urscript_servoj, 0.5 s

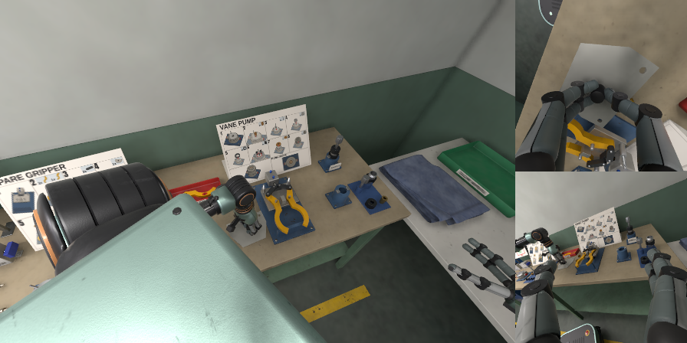R joints 32 18 49 96 -91 12, 600 -176 1147, 16 97 -16, 92 -21 -33, 126, tips 0 -75 146, 12 74 147, -12 74 147. L joints -21 27 113 26 -87 -72, 323 330 956, 5 -3 -100, -13 99 -4, 6, tips 0 11 142, 12 -12 145, -12 -13 145. Torso joints 945. Base. Head 46 51. Camera 106 55 1701, 44 45 -77, 72 -70 0
servoj([0.5608, 0.3096, 0.8632, 1.6736, -1.5876, 0.2094]) # right
rq_move(0) # right
set_thumb([0.000, -0.075, 0.146]) # right
set_index([0.012, 0.074, 0.147]) # right
set_middle([-0.012, 0.074, 0.147]) # right
servoj([-0.3580, 0.4647, 1.9757, 0.4585, -1.5259, -1.2600]) # left
rq_move(242) # left
set_thumb([0.000, 0.011, 0.142]) # left
set_index([0.012, -0.012, 0.145]) # left
set_middle([-0.012, -0.013, 0.145]) # left
set_torso([0.945])
set_base([0.000, 0.000, 0.0000])
set_head([0.7989, 0.8834])

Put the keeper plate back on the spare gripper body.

servoj([0.5613, 0.3093, 0.8627, 1.6728, -1.5872, 0.2094]) # right
servoj([-0.1493, 0.4212, 1.9492, 0.3247, -1.5280, -1.3039]) # left
rq_move(255) # left
set_thumb([0.000, -0.016, 0.126]) # left
set_index([0.012, 0.011, 0.134]) # left
set_middle([-0.012, 0.011, 0.133]) # left
set_base([0.000, 0.000, -0.0004])
